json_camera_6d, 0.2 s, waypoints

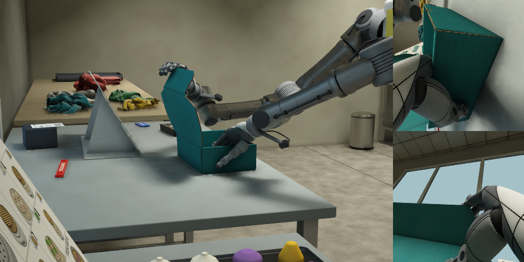R -79 -153 1698, -44 32 -84, -25 -94 -23, 69, tips 11 6 133, 25 95 135, 7 87 136, -11 88 131. L 66 95 1559, -67 74 -6, 26 16 -95, 4, tips 17 -41 133, 24 -61 135, 6 -61 135, -11 -61 131. Base. Camera 1182, 0 -98 -18
{"right": {"position": [-0.079, -0.153, 1.698], "rotation": [0.862, -0.107, -0.495, -0.249, -0.941, -0.230], "gripper": 0.069, "thumb": [0.011, 0.006, 0.133], "index": [0.025, 0.095, 0.135], "middle": [0.007, 0.087, 0.136], "ring": [-0.011, 0.088, 0.131]}, "left": {"position": [0.066, 0.095, 1.559], "rotation": [0.696, 0.650, 0.304, 0.262, 0.163, -0.951], "gripper": 0.004, "thumb": [0.017, -0.041, 0.133], "index": [0.024, -0.061, 0.135], "middle": [0.006, -0.061, 0.135], "ring": [-0.011, -0.061, 0.131]}, "base": [0.000, 0.000, 0.000]}

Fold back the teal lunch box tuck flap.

{"right": {"position": [-0.075, -0.139, 1.699], "rotation": [0.879, -0.023, -0.476, -0.139, -0.968, -0.209], "gripper": 0.071, "thumb": [0.011, 0.005, 0.133], "index": [0.024, 0.087, 0.136], "middle": [0.007, 0.093, 0.136], "ring": [-0.011, 0.094, 0.131]}, "left": {"position": [0.066, 0.098, 1.559], "rotation": [0.699, 0.649, 0.302, 0.262, 0.161, -0.952], "gripper": 0.000, "thumb": [0.011, -0.065, 0.123], "index": [0.023, -0.048, 0.129], "middle": [0.006, -0.053, 0.131], "ring": [-0.011, -0.059, 0.130]}, "base": [0.000, 0.000, 0.000]}
